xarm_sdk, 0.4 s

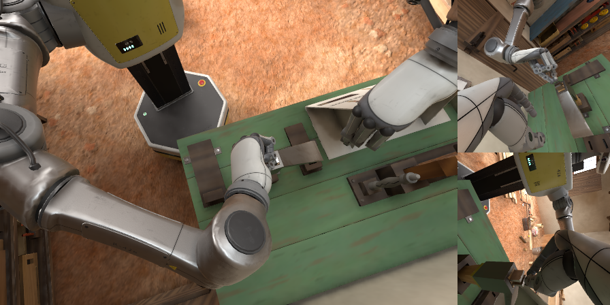R 638 89 237, 10 64 -76, -98 20 4, 0, tips 17 43 134, 19 56 136, 7 47 75, -11 44 66. L 692 231 314, 17 2 -98, -11 99 0, 17, tips 15 -28 134, 17 -75 136, 7 -47 80, -11 -43 71. Base. Camera 702 -28 692, -25 11 -96, 52 85 -4
right.set_servo_cartesian([637.8, 89.4, 237.0, 176.9, 40.2, -103.6])
right.set_gripper_position(0)
right.move_thumb(17.3, 43.0, 134.1)
right.move_index(18.6, 56.1, 135.7)
right.move_middle(7.2, 46.8, 74.5)
right.move_ring(-10.6, 43.7, 65.9)
left.set_servo_cartesian([691.5, 230.6, 313.6, -179.9, 10.0, -173.5])
left.set_gripper_position(140)
left.move_thumb(14.8, -27.7, 134.2)
left.move_index(16.5, -74.8, 135.8)
left.move_middle(6.9, -47.3, 80.0)
left.move_ring(-10.7, -43.3, 71.5)
base.move(0.0, 0.0, 0.0)

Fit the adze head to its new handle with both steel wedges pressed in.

right.set_servo_cartesian([632.0, 64.8, 280.2, 176.9, 40.2, -103.5])
right.set_gripper_position(302)
right.move_thumb(13.1, 13.8, 134.0)
right.move_index(16.5, 87.8, 135.2)
right.move_middle(6.2, 46.7, 79.8)
right.move_ring(-10.6, 43.7, 71.1)
left.set_servo_cartesian([691.3, 230.6, 313.7, -179.9, 10.0, -173.5])
left.move_thumb(14.6, -27.4, 134.2)
left.move_index(16.4, -75.0, 135.8)
left.move_middle(6.9, -47.2, 80.0)
left.move_ring(-10.7, -43.3, 71.6)
base.move(-0.1, 0.1, 0.0)
